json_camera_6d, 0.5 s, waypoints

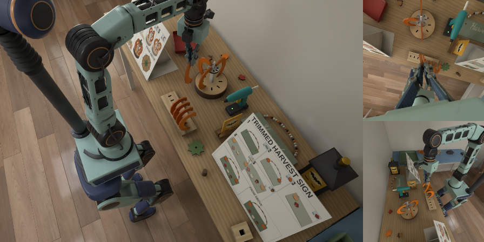R 39 -242 967, 0 49 87, 85 45 -25, 5. Base. Camera 1061, 0 -49 -87
{"arm": {"position": [0.039, -0.242, 0.967], "rotation": [0.519, -0.745, 0.418, 0.855, 0.455, -0.251], "gripper": 0.005}, "base": [0.000, 0.000, 0.000]}

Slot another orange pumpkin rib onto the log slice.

{"arm": {"position": [0.084, -0.266, 0.978], "rotation": [0.166, -0.859, 0.484, 0.986, 0.144, -0.082], "gripper": 0.000}, "base": [0.000, 0.000, 0.000]}
